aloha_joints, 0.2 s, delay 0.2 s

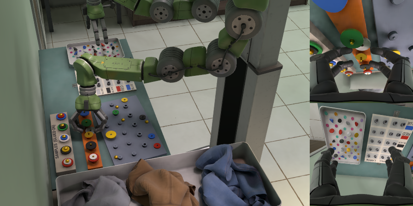R joints 35 -28 96 46 117 152 -8, 395 -419 164, 0 0 -100, 0 100 0, 126, tips 18 -74 147, 18 74 147, -18 74 147, -18 -74 147. L joints -31 18 44 27 14 -114 44, 570 22 26, 15 37 -92, -92 40 1, 38, tips 18 27 131, 18 -27 130, -18 -27 130, -18 27 130. Torso joints 715. Base. Camera 803 1208 1174, -30 -70 -65, -92 38 0
[-0.535, 0.313, 0.776, 0.477, 0.245, -1.982, 0.771, 0.30, 0.018, 0.027, 0.131, 0.018, -0.027, 0.130, -0.018, -0.027, 0.130, -0.018, 0.027, 0.130, 0.613, -0.495, 1.683, 0.806, 2.037, 2.650, -0.148, 1.00, 0.018, -0.074, 0.147, 0.018, 0.074, 0.147, -0.018, 0.074, 0.147, -0.018, -0.074, 0.147, 0.715, 0.000, 0.000, 0.000]

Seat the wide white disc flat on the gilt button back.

[-0.538, 0.316, 0.751, 0.476, 0.221, -1.949, 0.766, 0.30, 0.018, 0.026, 0.130, 0.018, -0.027, 0.131, -0.018, -0.026, 0.130, -0.018, 0.027, 0.130, 0.613, -0.495, 1.684, 0.806, 2.036, 2.650, -0.148, 1.00, 0.018, -0.074, 0.147, 0.018, 0.074, 0.147, -0.018, 0.074, 0.147, -0.018, -0.074, 0.147, 0.715, 0.000, 0.000, 0.000]
